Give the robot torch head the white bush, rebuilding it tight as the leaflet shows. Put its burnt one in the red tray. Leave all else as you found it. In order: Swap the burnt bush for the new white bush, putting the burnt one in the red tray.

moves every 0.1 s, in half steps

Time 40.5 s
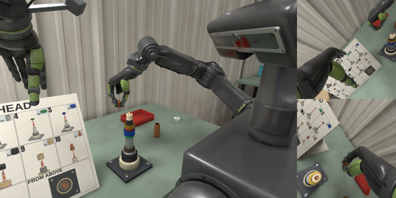C518 R476556402501600499405501532005t514537624i524555625m506557625r490543556l478542551e565532427 L443529342500600500541500409096t515512623i521394624m504394625r487393622l472396602e452512250

R477588552502508502500i498491497
R477588552500508502500
R475588552500506500500
R475588552500506500500
R476586550500506502500
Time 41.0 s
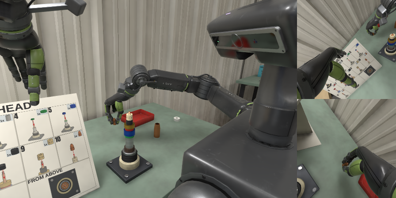C518 R468580416501600499407501538005t514537624i524555626m506557625r490543556l478542551e564545430 L443529342500600500541500409096t515512623i521394624m504394625r487393622l472396602e452512250

R481584541502506502500
R488578530
R494564515500502502500
R499548506
R502526502
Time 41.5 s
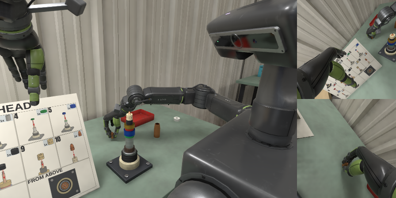C518 R465600423500600500409500540005t514537624i524555626m506557625r490543556l478542551e563555430 L443529342500600500541500409096t515512623i521394624m504394625r487393622l472396602e452512250

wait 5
R502498498
hold
hold
hold
hold
R502500500
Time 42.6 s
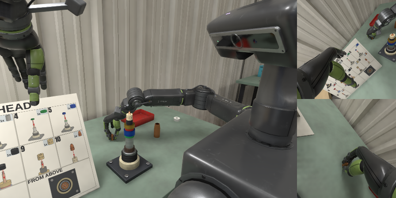C518 R465601423500600500409500541005t514537624i524555626m506557625r490543556l478542551e563556430 L443529342500600500541500409096t515512623i521394624m504394625r487393622l472396602e452512250

R502504500
R502506500
R502504500
R502504500
R502506500
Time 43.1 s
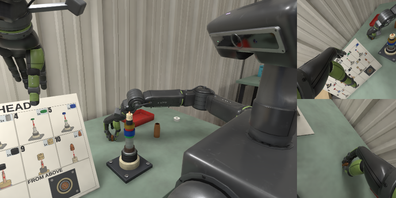C518 R465602423500600500409500541005t514537624i524555626m506557625r490543556l478542551e563557430 L443529342500600500541500409096t515512623i521394624m504394625r487393622l472396602e452512250

R502498500t504515495
hold
hold
hold
hold
hold
